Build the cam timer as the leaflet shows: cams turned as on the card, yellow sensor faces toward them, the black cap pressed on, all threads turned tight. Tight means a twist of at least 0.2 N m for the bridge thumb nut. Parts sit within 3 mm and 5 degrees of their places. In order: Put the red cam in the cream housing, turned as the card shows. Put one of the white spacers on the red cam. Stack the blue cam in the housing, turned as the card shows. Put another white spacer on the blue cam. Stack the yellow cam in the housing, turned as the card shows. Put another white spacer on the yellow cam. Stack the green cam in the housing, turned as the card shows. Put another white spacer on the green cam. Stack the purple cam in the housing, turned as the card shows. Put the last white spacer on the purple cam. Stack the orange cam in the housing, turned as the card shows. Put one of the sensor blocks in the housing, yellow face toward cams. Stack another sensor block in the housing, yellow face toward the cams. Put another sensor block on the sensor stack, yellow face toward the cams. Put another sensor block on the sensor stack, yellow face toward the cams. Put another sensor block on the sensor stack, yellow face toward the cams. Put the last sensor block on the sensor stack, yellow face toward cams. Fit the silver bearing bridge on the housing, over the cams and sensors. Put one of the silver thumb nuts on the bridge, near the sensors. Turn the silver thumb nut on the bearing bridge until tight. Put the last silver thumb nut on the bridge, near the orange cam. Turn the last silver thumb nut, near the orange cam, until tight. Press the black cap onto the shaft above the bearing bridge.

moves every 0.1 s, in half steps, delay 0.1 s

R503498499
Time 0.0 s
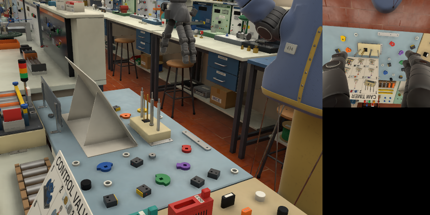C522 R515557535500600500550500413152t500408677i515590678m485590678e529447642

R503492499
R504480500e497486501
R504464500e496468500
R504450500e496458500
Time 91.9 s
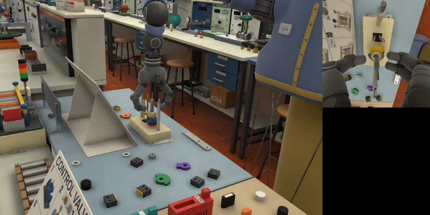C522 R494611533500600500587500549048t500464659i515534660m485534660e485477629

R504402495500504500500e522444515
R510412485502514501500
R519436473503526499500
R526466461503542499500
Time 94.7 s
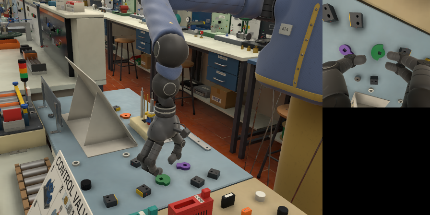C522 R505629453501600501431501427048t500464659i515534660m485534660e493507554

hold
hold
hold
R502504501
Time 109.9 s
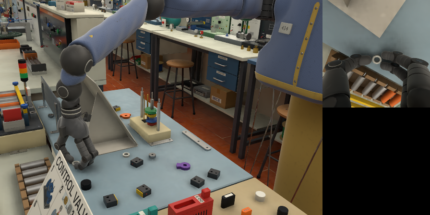C522 R433640472500600500587500450021t500477659i515521660m485521660e490516559

Rt500503500i500495500m500495500
Rt500503500i500495500m500495500
Rt500499500i500495500m500501500
Rt500500499i500499499m500499499
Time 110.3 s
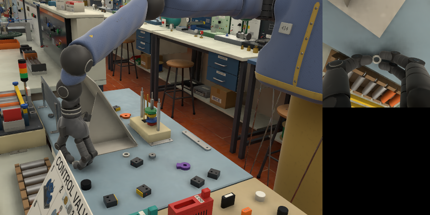C522 R433640472500600500587500451014t500479659i515516660m485517660e490516559

Rt500502498i500498498m500498498
Rt500504498m500497499
R503496499i500498499m500497499
R505482498
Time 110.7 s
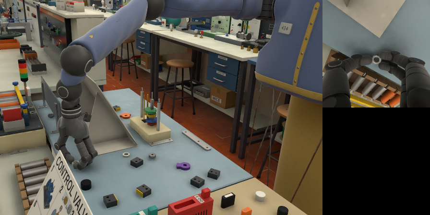C522 R433640472500600500587500451014t500479658i515516660m485516660e490516559

R513466494i500497499
R531452482500498500500m500496499
R551446468500496500500
R576444458502490501500
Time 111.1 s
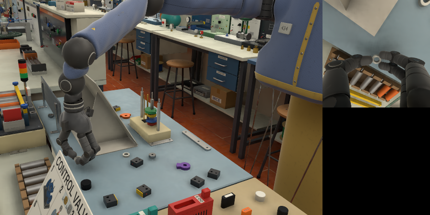C522 R437633469500600499587500451014t500480658i515516660m485516660e489512560

R596448462503484499500
R602444479501474498500e501454509
R600440508501464498500e494444532
R594432534501458498500e490440550
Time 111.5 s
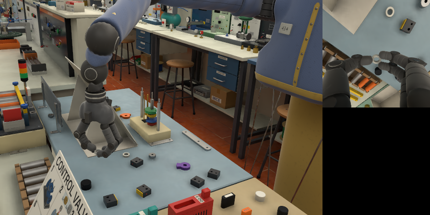C522 R457621464499600500594501465014t500480658i515516660m485516661e490503561

R587430552501454498500e489436564
R580430565501452498500
R575432573501452496500
R565436582501454496500
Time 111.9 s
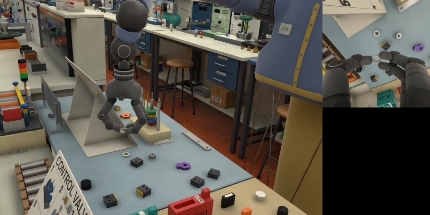C522 R475607475498600500600502499014t500480658i515516660m485516661e487487576

R557438592501456496500
R547442601501462496500e498452595
R538448609501466496500e500458601
R527456615503472497500e501468610
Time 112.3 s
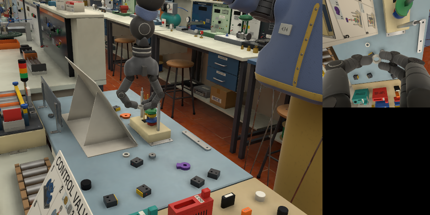C522 R485596493498600499596502527014t500480658i515515660m485516661e486475597

R520464617503478497500e502480612
R518474612503484497500e504488607
R517486601503486497500e506496596
R518498582501488496500e506504579
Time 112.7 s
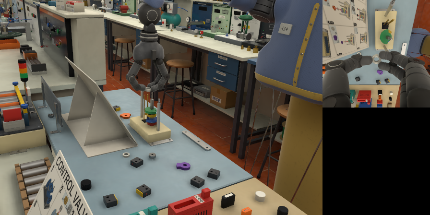C522 R490588520499600499590501544013t500480658i515515660m485516661e487469621

R519508563501490498500t500503499m500496497
R513514539
R507516520503498499500
R504510506
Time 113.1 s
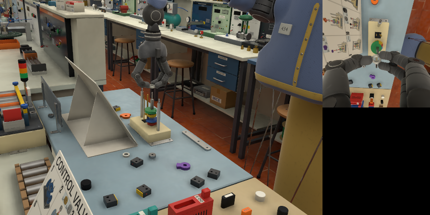C522 R493590532500600499587501549013t500479658i515515660m485516660e488471635

R504502501t500502500i500498499m500497498
hold
hold
R506504500
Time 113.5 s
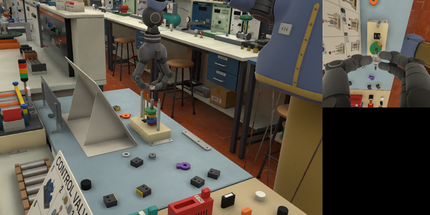C522 R493591533500600500587500550014t500479659i515515660m485516660e488471635

R506512500
R504512500
R504508500
R504508500
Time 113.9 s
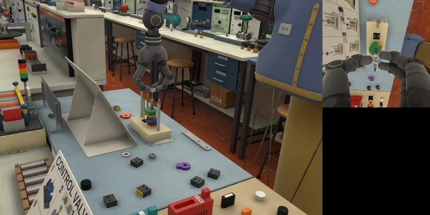C522 R494594533500600500587500550014t500479659i515515660m485516660e487473635

R502510501
R502516501
R503520499
R503520499
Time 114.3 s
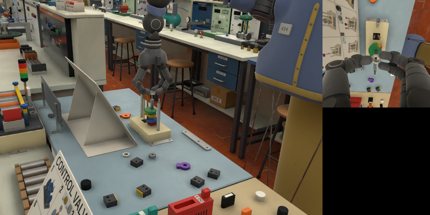C522 R494597533500600500587500550014t500479659i515515660m485516660e486475634

R503518499
R504514500
R503510499
R503508499e498504499
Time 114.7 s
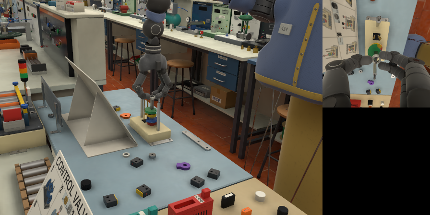C522 R494602533500600500587500550014t500479659i515515660m485516660e485478633

R503510499
R504514500
R504520501
R502524501
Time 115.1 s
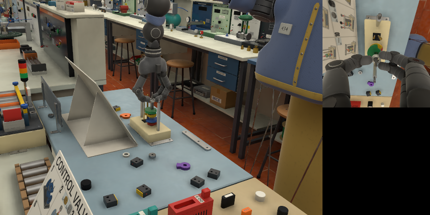C522 R494605533500600500587500550014t500479659i515515660m485516659e485478633

R502528501t500503499
R504526501t500504499i500498499
R504520500m500496499
R504514500
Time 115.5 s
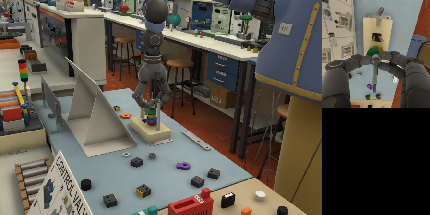C522 R494611533500600500587500550014t500479659i515515660m485516660e484482632

R504508501m500496498
R504502501
hold
hold
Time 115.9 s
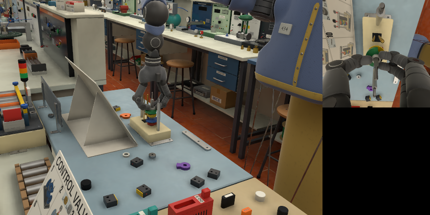C522 R494612533500600500587500550013t500479659i515515660m485515660e483484631

R503498499
hold
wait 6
Rt500502499m500497499
Rt500501500i500499500m500499500
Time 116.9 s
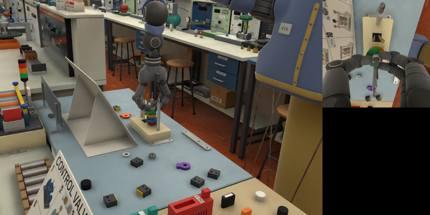C522 R494612533500600500587500550013t500479659i515515660m485516660e483484631

R504500501t500499500i500501500m500501500
Rt500498500i500503500m500503500
Rt500496500i500504500m500504500
Rt500495500i500506500m500506500
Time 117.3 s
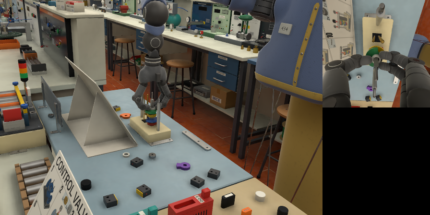C522 R494613533500600500587500550016t500478658i515516660m485517660e483484631

Rt500486502i500517500m500513500
Rt500485502i500518500m500513500
Rt500485502i500516500m500512500
Rt500489502i500504500m500504500
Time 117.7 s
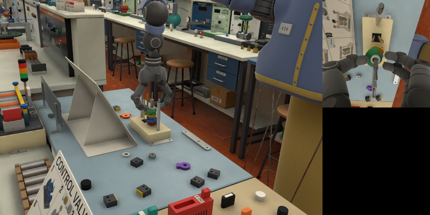C522 R494613533500600500587500550041t500466659i515532660m485529660e483484631

Ri500498500
Rt500501499i500496500
Rt500507498
Rt500509498
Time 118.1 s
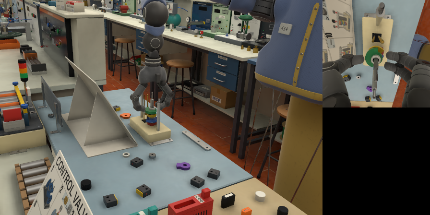C522 R494613533500600500587500550050t500460660i515532660m485532660e483484631

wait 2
Rt500505499
Rt500505499
Rt500506499
Rt500506499
Rt500507498
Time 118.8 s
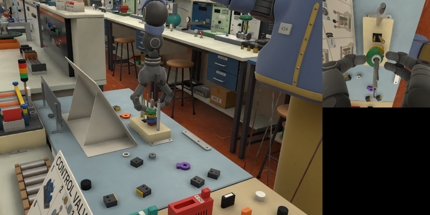C522 R493613533500600500587500550044t500465660i515532660m485532660e483484631

hold
hold
Rt500508497
hold
hold
Rt500509497
hold
hold
Rt500509496
hold
Rt500510495
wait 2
R507494503
R509480504
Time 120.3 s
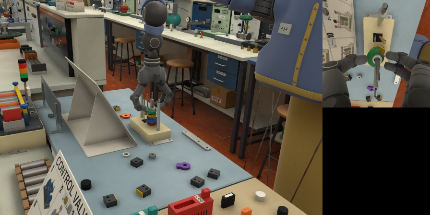C522 R493613533500600500587500549043t500466659i515532660m485532660e483484631

R510460502t500510495
R508436501t500509496
R503420499t500496502e514458514
R505414493500504500500t500493503e516452508
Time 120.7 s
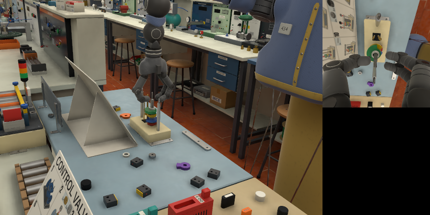C522 R494603533500600500587500550033t500476655i515531660m485532660e485480633

R511422483500512500500t500493503
R521446467502524501500t500496502
R529472451503538499500t500498501e505466446
R536492434503552499500e505466425
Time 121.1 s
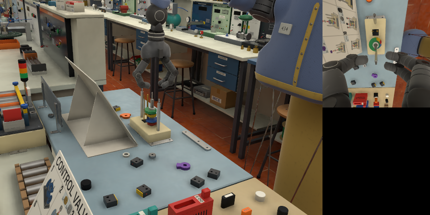C522 R497589528500600500593500538041t500468658i515531660m485532660e487471632

R540504423500562500500e499488418
R541520421500568500500
R535530424500570500500
R533542429499568502500
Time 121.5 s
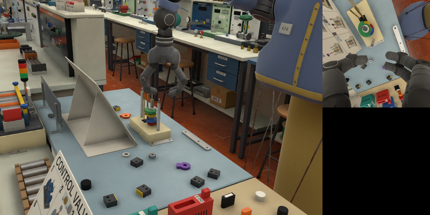C522 R505592512500600501600500491041t500468658i515531660m485532660e487467614

R534548434499570502500e489548427
R536554434497570501500e493550429
R536556434497570501500
R537558437500570500500
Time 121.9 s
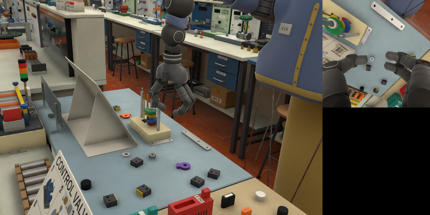C522 R511603497500600501581500442041t500468658i515531660m485532660e486477596

R535558436499570502500
R535556436499568502500e503558430
R536554439497568501500
R534550444497564501500
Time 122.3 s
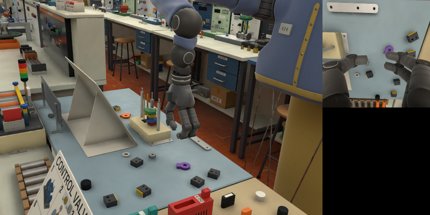C522 R518616483500600501541501409041t500468658i515531660m485532660e486490579

R529550451499554502500
R522550464499540502500
R516550474497528501500e503546475
R509538486497516501500e501532487
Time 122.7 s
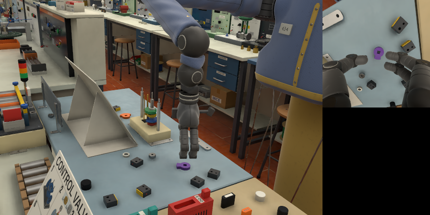C522 R524627474500600501505501400041t500468658i515531660m485532660e487502568

R504524495e500522496
R504512500e501510498
R504502501500500500500e499506502
hold
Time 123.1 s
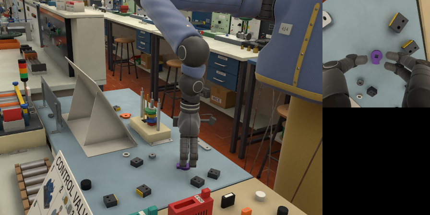C522 R524633473500600500500500400041t500468658i515531660m485532660e488506565

R503498499
hold
hold
R503500499
R501506498
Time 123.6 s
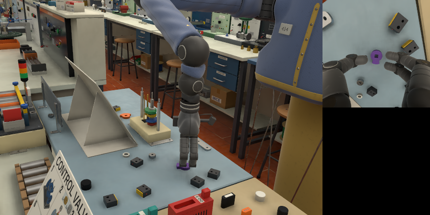C522 R524633473500600500500500400041t500468658i515531660m485532660e488506565

R500514500
R500518500500502500500
R501520498
R501518498
